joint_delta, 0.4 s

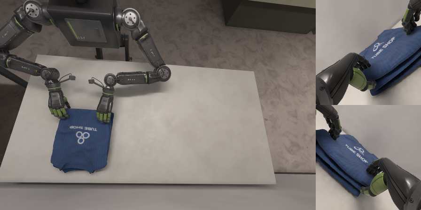R joints 53 56 -80 131 4 -65 78, 461 -148 866, 37 8 -93, 91 18 38, 52, tips 15 11 125, 21 78 126, 4 77 125, -12 77 122, -28 78 109. L joints 49 37 -73 123 4 -75 69, 479 60 868, 36 -8 -93, -90 22 -37, 47, tips 16 -14 125, 21 -76 125, 4 -76 125, -13 -77 122, -27 -88 110. Torso joints 386. Base. Camera 689 292 1740, -31 10 -95, 1 100 10

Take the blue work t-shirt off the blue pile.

R500500500500500500500486t500507500i500491500m500492500r500492500l500492500 L500500500500500500500486t499493500i500507500m500508500r500508500l500498499 B500500500
